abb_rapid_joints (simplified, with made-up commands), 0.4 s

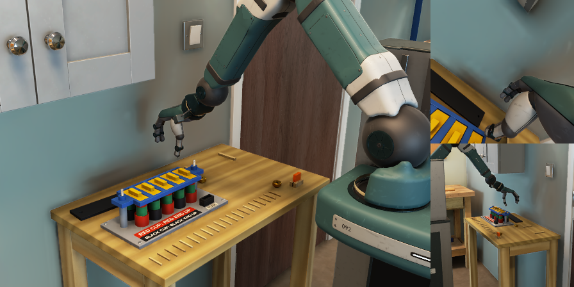R joints 97 36 108 -13 1, 5 -621 147, -2 -21 -98, -12 -97 21, 66, tips 15 7 124, 21 87 125, 4 87 126. Torso joints 657. Base. Camera 872 292 628, -71 -61 -35, -66 75 2
MoveAbsJ [96.6,36.3,108.0,-13.5,0.6], v10, fine, tool0;
g_MoveTo 65.7;
Set_thumb [15.2,6.6,124.4];
Set_index [20.7,87.2,125.3];
Set_middle [4.1,87.4,125.8];
Set_torso [657.2];
Set_base [0.0,0.0,0.0];

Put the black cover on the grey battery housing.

g_MoveTo 65.4;
Set_thumb [15.3,6.5,124.3];
Set_index [20.7,86.9,125.3];
Set_middle [4.1,87.4,125.9];
Set_base [86.7,0.0,0.0];
